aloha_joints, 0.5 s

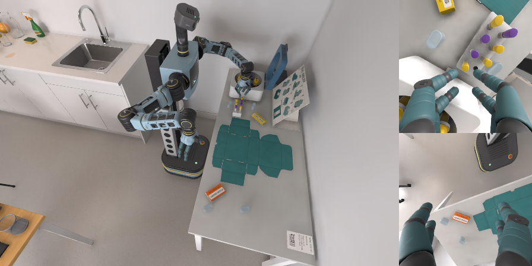R joints 99 128 -81 133 -83 106 115, 218 -472 271, 0 0 -100, 34 94 0, 112, tips 19 -66 131, 19 66 131, -19 66 131, -19 -66 131. L joints 51 51 -61 113 -113 96 -92, 425 201 117, 0 0 -100, -83 -55 0, 25, tips 19 21 131, 19 -21 131, -19 -20 131, -19 20 131. Torso joints 716. Base. Camera 403 -987 1094, -16 59 -79, 97 25 -1
[0.896, 0.893, -1.068, 1.980, -1.967, 1.681, -1.598, 0.23, 0.019, 0.021, 0.131, 0.019, -0.021, 0.131, -0.019, -0.020, 0.131, -0.019, 0.020, 0.131, 1.732, 2.239, -1.408, 2.319, -1.446, 1.847, 2.010, 1.00, 0.019, -0.066, 0.131, 0.019, 0.066, 0.131, -0.019, 0.066, 0.131, -0.019, -0.066, 0.131, 0.716, 0.000, 0.000, 0.000]

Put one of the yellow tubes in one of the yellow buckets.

[0.849, 0.884, -1.107, 1.941, -2.025, 1.610, -1.614, 0.22, 0.019, 0.021, 0.131, 0.019, -0.021, 0.131, -0.019, -0.020, 0.131, -0.019, 0.020, 0.131, 1.732, 2.240, -1.408, 2.319, -1.446, 1.847, 2.010, 1.00, 0.019, -0.066, 0.131, 0.019, 0.066, 0.131, -0.019, 0.066, 0.131, -0.019, -0.066, 0.131, 0.716, 0.000, 0.000, 0.000]
